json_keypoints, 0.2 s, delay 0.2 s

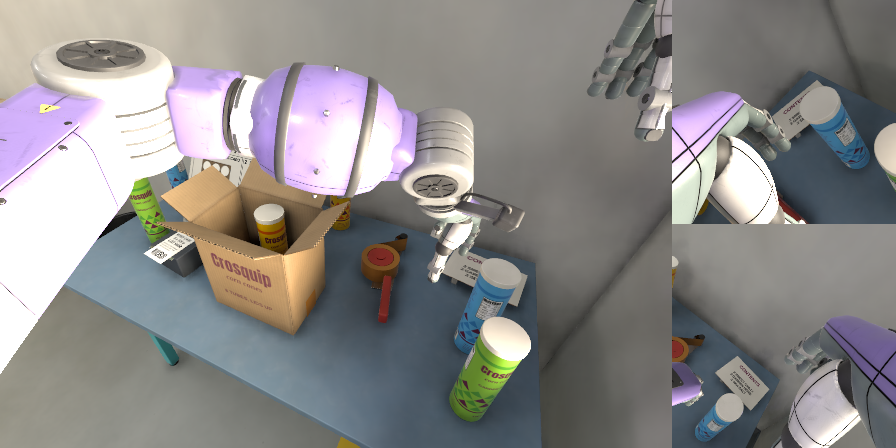R 490 -112 592, 0 0 -100, 100 0 0, 96, tips 15 -12 123, 21 106 124, 4 106 125, -13 107 122. L 519 -13 339, -5 3 -100, -93 37 6, 70, tips 16 -4 124, 24 -89 125, 6 -90 125, -10 -40 66. Base. Head 20 38. Camera 137 29 677, 74 27 -62, 34 -94 0
{"right": {"points": [489.6, -111.6, 711.9, 431.9, -111.9, 591.8, 547.9, -111.8, 592.0], "thumb": [14.9, -12.0, 123.1], "index": [21.1, 105.6, 124.2], "middle": [3.9, 106.3, 125.3], "ring": [-12.6, 106.7, 121.6]}, "left": {"points": [525.3, -16.2, 459.2, 477.4, 4.0, 342.0, 561.4, -29.1, 336.8], "thumb": [15.5, -4.1, 124.3], "index": [23.9, -89.3, 125.5], "middle": [5.9, -89.7, 125.4], "ring": [-9.7, -40.2, 65.7]}, "base": [0.0, 0.0, 0.000], "head": [0.348, 0.664]}

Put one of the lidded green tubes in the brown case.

{"right": {"points": [489.8, -111.7, 711.8, 432.1, -112.0, 591.6, 548.1, -111.9, 591.9]}, "left": {"points": [499.1, -100.3, 451.2, 458.9, -67.1, 334.0, 529.0, -124.4, 328.8], "thumb": [15.1, -3.9, 124.3], "index": [23.8, -88.8, 125.5], "middle": [5.9, -89.9, 125.5], "ring": [-9.8, -40.2, 65.8]}, "head": [0.346, 0.662]}
